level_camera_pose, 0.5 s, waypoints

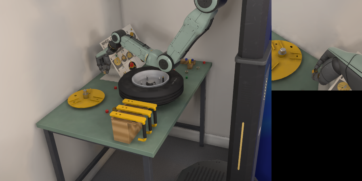R -255 780 1741, 0 100 1, -84 -1 55, 4, tips 20 41 148, 21 74 150, 8 54 76, -14 52 67. Base. Camera 1647, -4 47 88, 100 8 0
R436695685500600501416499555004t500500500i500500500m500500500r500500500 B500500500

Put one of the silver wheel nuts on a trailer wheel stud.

R463686666501600500437500578000t501509498i502491498
